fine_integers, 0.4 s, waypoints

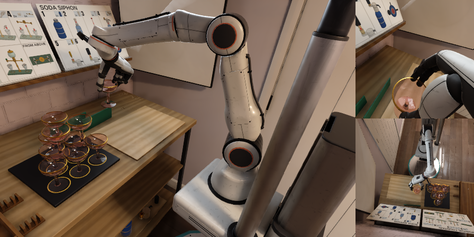R 706 57 300, 36 7 -93, 20 -98 0, 78, tips 21 15 177, 33 115 178, 9 112 178, -14 61 79, -31 59 72. Base. Camera -103 612 699, 51 -70 -50, -77 -63 11
70604,5693,29953,-30353,-3084,-5856,7751,2129,1492,17651,3341,11523,17784,903,11223,17793,-1444,6060,7919,-3139,5934,7237,0,0,0

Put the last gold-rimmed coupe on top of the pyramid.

67026,18826,36732,-29406,-6305,-5648,6263,2209,2795,17615,3272,10825,17725,902,10624,17686,-1477,6103,7875,-3036,5930,7300,3,-2,0
